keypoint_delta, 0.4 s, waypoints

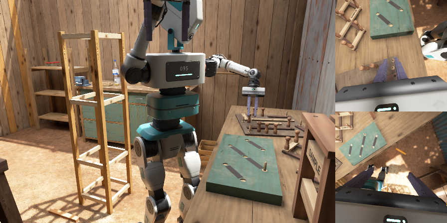R 1 -29 833, 0 100 0, -87 0 -50, 128. L 500 395 1330, -15 86 -48, -95 1 31, 26. Base. Camera 515, 0 27 96, 100 1 0

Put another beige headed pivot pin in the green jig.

R500500500501501500501501500 L502518513496501503495501501 B500500500
